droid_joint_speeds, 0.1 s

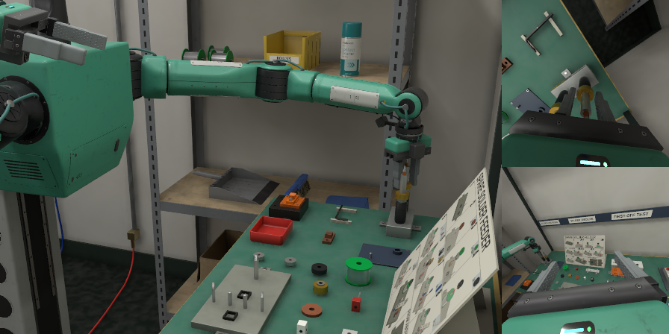R joints 32 69 40 138 -88 90 30, 384 -382 530, 91 31 -28, 31 -95 -3, 110. L joints 86 28 -89 41 -93 86 145, 805 358 114, 2 2 -100, 75 66 3, 38. Torso joints 613. Base. Camera 819 -1051 622, -28 90 -33, 96 29 0

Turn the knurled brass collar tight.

[0.00, 0.00, 0.00, 0.00, 0.00, 0.00, 0.00, 0.00, -0.01, 0.02, 0.01, 0.05, -0.03, -0.02, 1.09, 0.65, 0.000, 0.000, 0.000, 0.00]
